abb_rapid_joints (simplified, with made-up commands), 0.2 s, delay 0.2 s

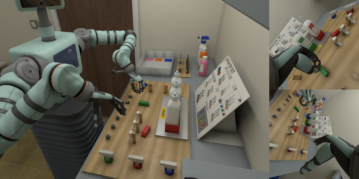R joints 27 70 6 122 113 -100 10, 430 -322 270, 28 -20 -94, 57 82 0, 81, tips 13 -10 103, 20 89 104, 6 90 105. L joints 73 53 -74 128 70 -92 108, 418 81 130, 0 0 -100, -97 26 0, 21, tips 12 -22 105, 20 -55 106, 5 -55 105. Torso joints 317. Base. Camera 635 -724 647, -24 82 -52, 97 24 -5
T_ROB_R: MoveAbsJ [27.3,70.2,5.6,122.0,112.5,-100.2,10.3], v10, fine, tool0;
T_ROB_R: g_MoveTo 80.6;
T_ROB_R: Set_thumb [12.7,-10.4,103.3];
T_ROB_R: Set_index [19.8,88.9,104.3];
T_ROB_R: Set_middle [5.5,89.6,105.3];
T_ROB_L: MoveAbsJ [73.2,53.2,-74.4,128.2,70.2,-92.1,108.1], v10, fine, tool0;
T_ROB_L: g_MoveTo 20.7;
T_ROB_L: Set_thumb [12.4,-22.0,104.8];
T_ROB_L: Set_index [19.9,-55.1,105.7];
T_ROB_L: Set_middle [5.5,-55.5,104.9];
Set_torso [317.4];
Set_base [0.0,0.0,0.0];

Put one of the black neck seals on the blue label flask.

T_ROB_R: Set_thumb [12.6,-10.3,103.3];
T_ROB_R: Set_index [19.8,89.0,104.3];
T_ROB_L: MoveAbsJ [80.0,59.0,-67.6,115.4,83.7,-84.5,87.9], v300, fine, tool0;
T_ROB_L: g_MoveTo 5.7;
T_ROB_L: Set_thumb [12.8,-26.1,104.1];
T_ROB_L: Set_index [19.4,-52.2,105.0];
T_ROB_L: Set_middle [5.4,-54.4,104.5];
